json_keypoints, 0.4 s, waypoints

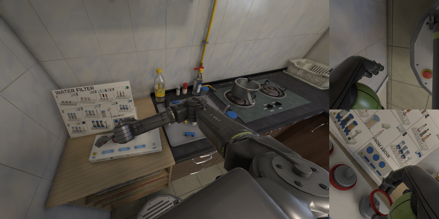R 491 -5 917, 13 -15 -98, 99 2 13, 43, tips 15 17 124, 24 75 125, 7 75 125, -10 40 64, -22 39 58. L 28 257 487, -76 -24 -61, -39 -59 71, 96, tips 15 12 123, 21 -106 124, 4 -106 125, -13 -107 122, -28 -104 102. Base. Head -25 45. Camera 96 -33 1443, 64 -30 -71, -42 -91 0
{"right": {"points": [475.1, 12.5, 1035.1, 459.4, -5.7, 913.3, 522.0, -4.5, 921.5], "thumb": [14.8, 17.0, 124.2], "index": [23.7, 74.8, 125.4], "middle": [6.6, 75.4, 125.1], "ring": [-10.0, 40.5, 64.3], "little": [-21.7, 39.2, 57.8]}, "left": {"points": [119.0, 285.9, 559.7, 5.6, 223.3, 528.3, 50.3, 291.2, 445.6], "thumb": [15.0, 12.1, 123.1], "index": [21.1, -105.7, 124.2], "middle": [4.0, -106.2, 125.3], "ring": [-12.5, -106.9, 121.5], "little": [-28.1, -104.4, 102.2]}, "base": [0.0, 0.0, 0.000], "head": [-0.436, 0.785]}

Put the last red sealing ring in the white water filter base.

{"right": {"points": [477.1, 12.1, 1022.0, 462.2, -5.9, 900.3, 523.0, -4.8, 908.2], "thumb": [15.0, 18.1, 124.2], "index": [23.7, 74.0, 125.3], "middle": [6.6, 74.8, 125.0], "ring": [-9.9, 40.5, 64.1], "little": [-21.2, 39.1, 57.1]}, "left": {"points": [118.9, 285.8, 559.7, 5.5, 223.2, 528.2, 50.3, 291.3, 445.6]}, "base": [0.1, -0.1, 0.000], "head": [-0.434, 0.785]}
